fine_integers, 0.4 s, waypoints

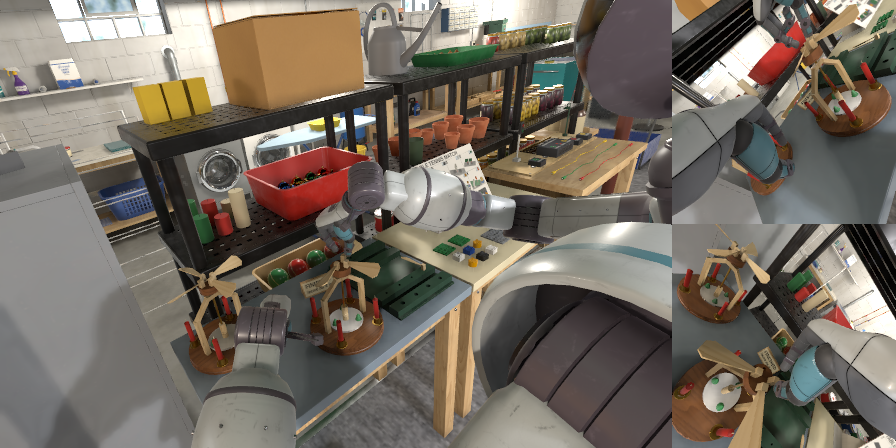R 756 46 1031, 12 -22 -97, 93 37 3, 8, tips 21 37 153, 24 80 155, 9 52 89. L 662 291 928, 33 2 -94, -85 45 -28, 16, tips 21 -33 153, 23 -84 155, 9 -54 93. Base. Camera 1 453 1546, 79 -42 -46, -52 -85 -11
75627,4561,103149,16351,24033,-1690,830,2129,3724,15291,2353,7975,15478,855,5213,8907,66237,29142,92822,-14934,24135,-2255,1556,2150,-3288,15301,2305,-8362,15491,877,-5405,9302,0,0,0

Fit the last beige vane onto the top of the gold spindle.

76149,-1080,104481,13680,25669,-1444,964,2144,3701,15292,2351,8013,15476,856,5313,9151,66225,29134,92829,-14933,24135,-2254,1574,2173,-3295,15303,2308,-8396,15491,874,-5387,9282,-7,0,-1
